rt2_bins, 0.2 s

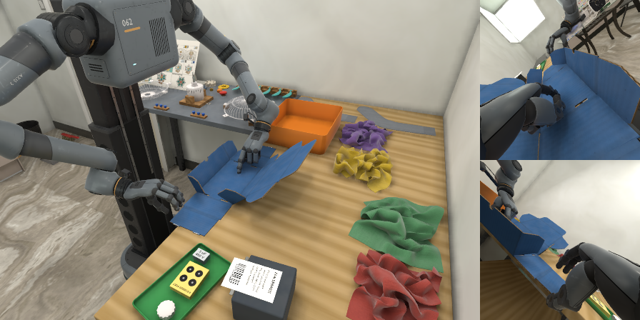R 303 -216 38, 58 20 -79, 74 27 62, 52, tips 17 12 124, 27 81 125, 6 81 125, -16 82 121. L 395 122 1, 0 -16 -99, -4 99 -16, 0, tips 35 -77 95, 30 -110 121, 6 -40 65, -13 -38 59. Base. Camera 828 -689 639, -42 72 -55, 88 48 -4

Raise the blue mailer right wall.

0 131 128 111 129 128 128 117 128 128 128 128 128 128 128 128 128 128 128 128 128 128 128 128 128 128 255 128 128 128 128 128 128 128 128 128 128 128 128 128 128 128
